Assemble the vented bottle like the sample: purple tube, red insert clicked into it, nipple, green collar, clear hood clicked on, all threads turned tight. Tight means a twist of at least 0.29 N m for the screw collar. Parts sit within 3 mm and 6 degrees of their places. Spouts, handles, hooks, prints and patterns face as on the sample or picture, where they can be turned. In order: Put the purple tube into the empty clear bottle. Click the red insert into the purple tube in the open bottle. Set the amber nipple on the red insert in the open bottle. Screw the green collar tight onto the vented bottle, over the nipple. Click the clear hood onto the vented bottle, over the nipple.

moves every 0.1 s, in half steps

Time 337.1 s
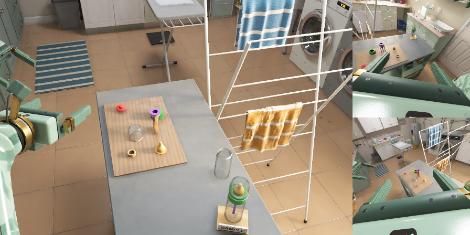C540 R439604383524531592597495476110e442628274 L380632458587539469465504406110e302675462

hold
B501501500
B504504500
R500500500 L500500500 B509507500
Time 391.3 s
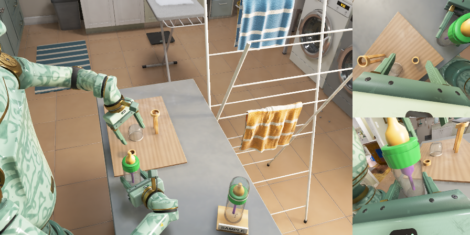C540 R461712424442522579580500559055e453683324 L463694459538592497442521421080e402669510

L497512601464426471500
L497514601466436474500
L497518593469448477500
L498530562478464483500
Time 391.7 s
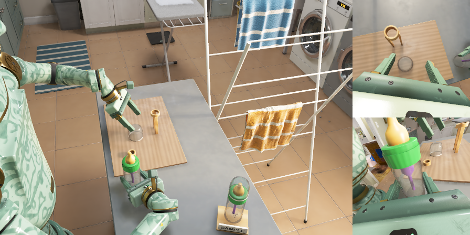C540 R461712424442522579580500559055e452683324 L462698480557582497486506401080e375671519

L500538531484476489500e447516496
L501526511491488495500
L499510502
hold
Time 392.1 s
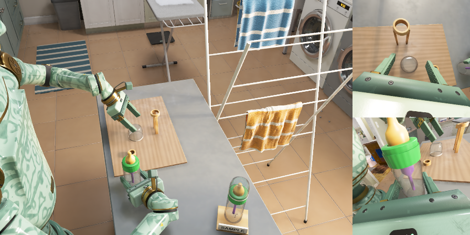C540 R461712424442522579580500559055e452683324 L462703483560580497494500400080e368673519

hold
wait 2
L501520498
L501544498
L498554499
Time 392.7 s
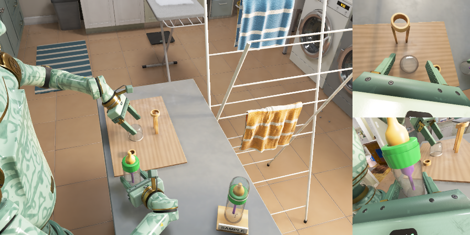C540 R461712424442522578580500559055e453683324 L462708482559580497494501400080e367675518

L498554501
L500540500
L500526500
L498512499
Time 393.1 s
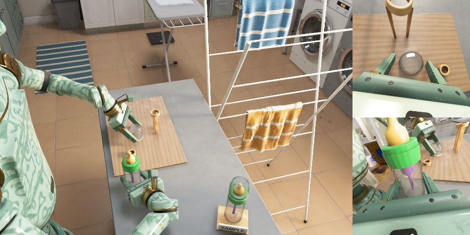C540 R461712424442522578580500559055e453683324 L462717482559580497494501400080e365678515

hold
hold
L500500500500500500474
hold
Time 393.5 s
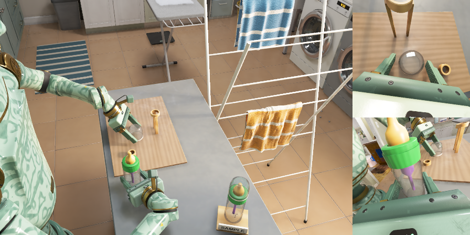C540 R461712424442522578580500559055e453683324 L462718482559580497494501400066e364678515

hold
hold
hold
hold
L501468498500502500500
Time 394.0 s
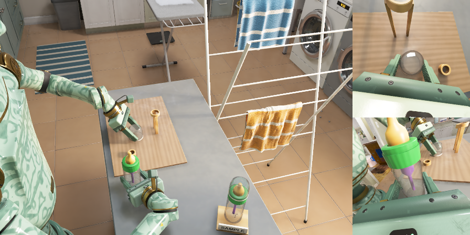C540 R461712424442522578580500559055e453683324 L462717482559580497494500400056e364678515

L501436490500506500500e513484512
L502420471500510500500
L503414453500514500500
L504422433500518500500
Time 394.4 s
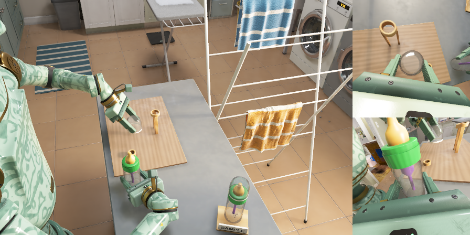C540 R461712424442522578580500559055e452683324 L463699475559580492485501401056e370674518

L504434416500520500500
L505440408500520500500e579510476
L505444408500522500500e585506470
L505446408498524499500e586496466
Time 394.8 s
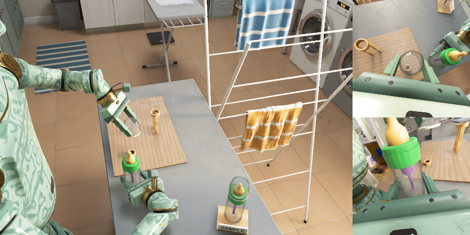C540 R461712424442522578580500559055e453683324 L464686454557580482469501405056e388675513

L505444408498524499500
L505444406500524500500
L505446408499522502500
L504456410498518501500e582474450
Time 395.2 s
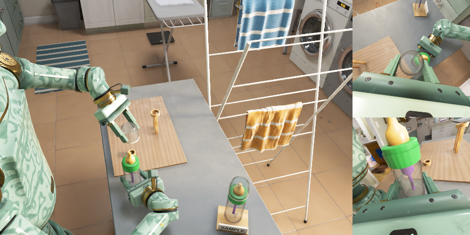C540 R461712424442522578580500559055e453683324 L465674433553580473454500411056e408669505

L503472416498514499500e565488445
L502512438500512500500e525518453
L500550461500510500500
L500564484498506499500
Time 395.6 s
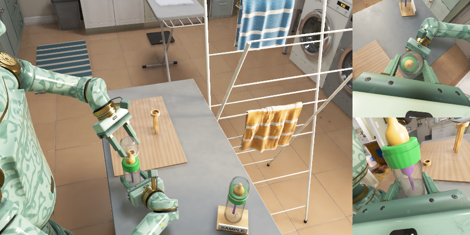C540 R461712424442522578580500559055e452683324 L466679421550581468446500416056e415672495

L499556496
L499532502500502500500
L499510502
hold
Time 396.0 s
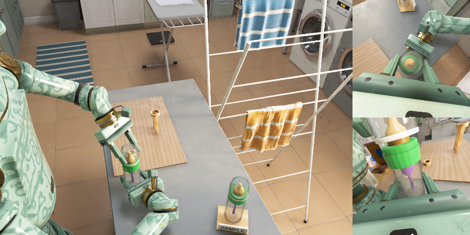C540 R461712424442522578580500559055e452683324 L466686421550580468445500416057e410678494

L498498499500500500497
hold
hold
L500500500
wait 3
L500506500
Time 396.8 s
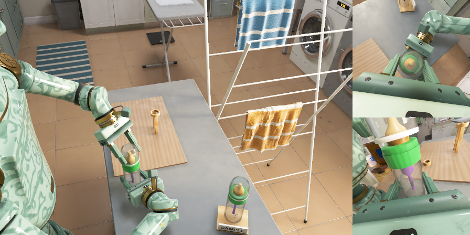C540 R461712424442522578580500559055e452683324 L466686421550580467445500416057e410678494

L498512499
L498512499
L500510500
L500508500
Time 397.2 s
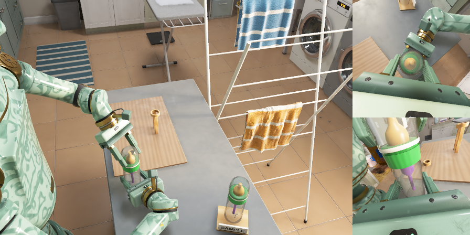C540 R461712424442522578580500559055e452683324 L466688421550580467445500416057e409680494

hold
hold
hold
L500498500501500498490
L499498502
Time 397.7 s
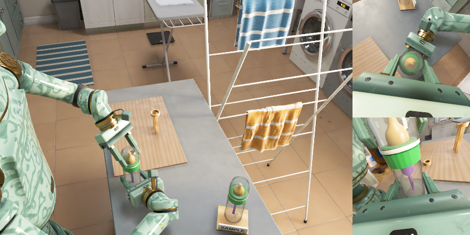C540 R461712424442522578580500559055e452683324 L466689421550580468445501416057e408680494

hold
hold
L500504500
L498512499
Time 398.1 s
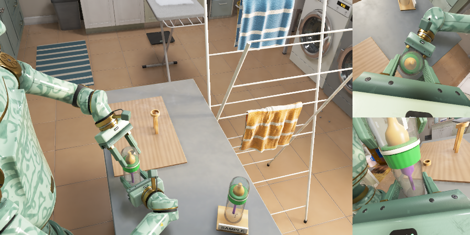C540 R461712424442522578580500559055e452683324 L466689421550580468445501416057e408680494

L498522499e485518494
L500532500
L500536500
L500536500
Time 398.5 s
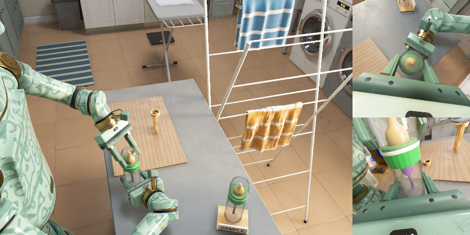C540 R461712424442522579581500559055e453683324 L466689421552578466445501416057e406682494

L499536502
hold
hold
L499524502
L499512502
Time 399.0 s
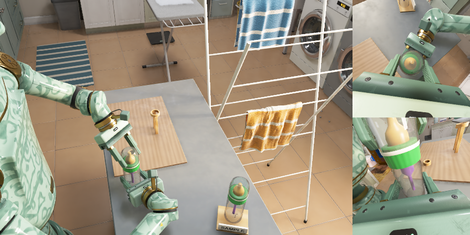C540 R461712424442522579581500559055e453683324 L466689421552579466445501416057e406682494

L499502502
L499496502
L498494501
L498494501501500502500
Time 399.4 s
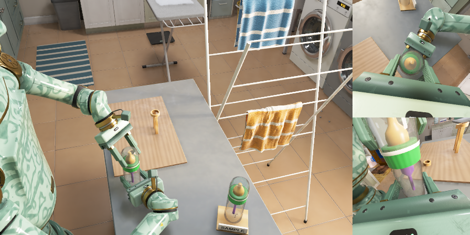C540 R461712424442521579580500559055e452684324 L466689421551580467445500416057e407681494

hold
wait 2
L498498499
R502504499499500498529 L498500499501500502527
hold
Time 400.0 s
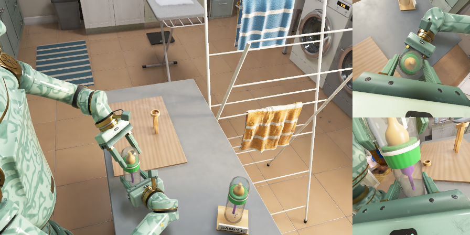C540 R461712424442522578580500559070e452683324 L466689421551580467446500416078e408681494

hold
hold
R503496497 L498498501500500500500
R514488481 L498478501
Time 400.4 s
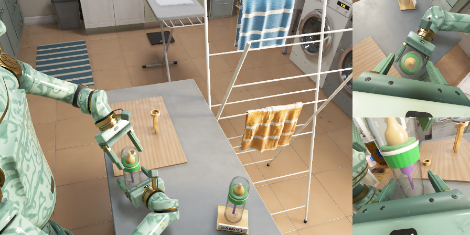C540 R462712424442522578580500559084e453683324 L466688422550580467445500416084e408680494

R527478462 L495456505e524476504
R538468444 L488434507e532458511
R547462436 L478420511e537438523
R540466445 L470418517e533426532
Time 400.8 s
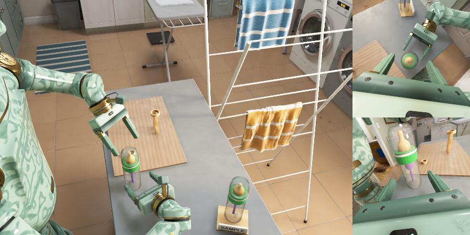C540 R471705411442523579581500559084e455678317 L462672423551580467446500416084e415671497

R527478462 L467424522e523426535
R512488480 L472442519e515440529
L480462513e507458521
R500500500 L490480508e504478509
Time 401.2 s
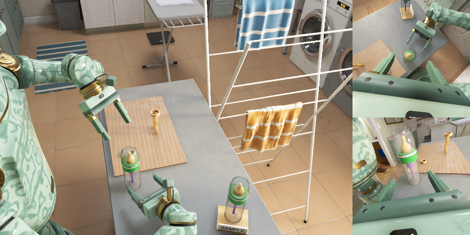C540 R474703408442522579581500559084e456675314 L457661427551580467446500416084e418658503

hold
hold
hold
hold
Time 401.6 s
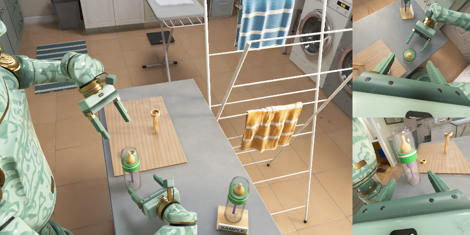C540 R474703408442522578580500559084e456675314 L457661427550580467446500416084e418657504

hold
hold
hold
hold
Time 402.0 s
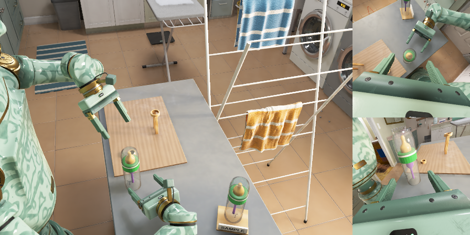C540 R474703408442522578580500559084e456675314 L457661427550580467446500416084e418657504

hold
hold
hold
hold
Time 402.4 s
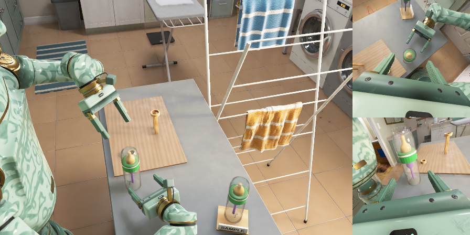C540 R474703408442522578580500559084e456676314 L457661427550580467446500416084e418657504

done
